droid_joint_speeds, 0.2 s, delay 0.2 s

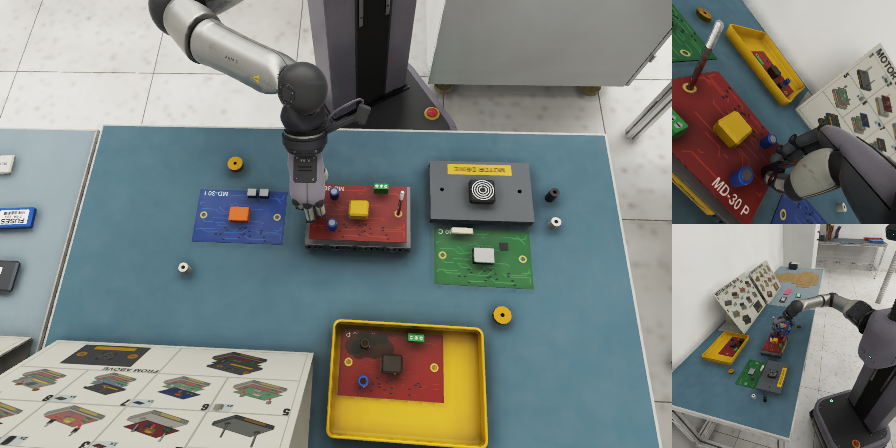R joints 137 107 47 127 -129 -78 56, 407 -379 63, 0 0 -100, 86 -52 0, 8, tips 13 29 104, 20 49 105, 5 49 105, -9 36 47. Torso joints 622. Base. Camera 711 -471 775, -34 13 -93, 47 88 -5

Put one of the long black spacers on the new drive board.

[0.00, 0.00, 0.00, 0.00, 0.00, 0.00, 0.00, 0.82, 0.002, -0.020, 0.001, 0.002, 0.017, 0.000, 0.000, 0.015, 0.001, 0.000, 0.000, 0.000, 0.000, 0.000, 0.000, 0.00]
